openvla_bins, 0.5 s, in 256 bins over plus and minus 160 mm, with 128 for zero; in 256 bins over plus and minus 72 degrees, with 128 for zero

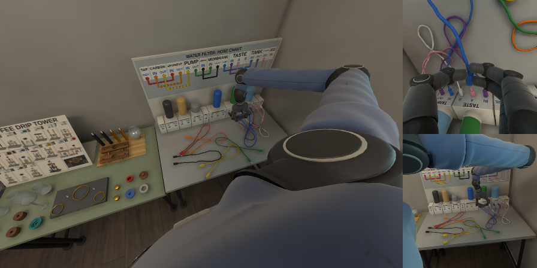R 297 -119 1067, 23 50 83, -97 16 18, 5, tips 0 -16 158, 15 7 161, -15 15 161. Base. Head -34 52. Camera 903, 0 -62 -79

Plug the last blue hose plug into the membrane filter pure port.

64 124 195 128 123 111 0 128 130 127 128 126 127 128 126 127 128 128 128 128 128
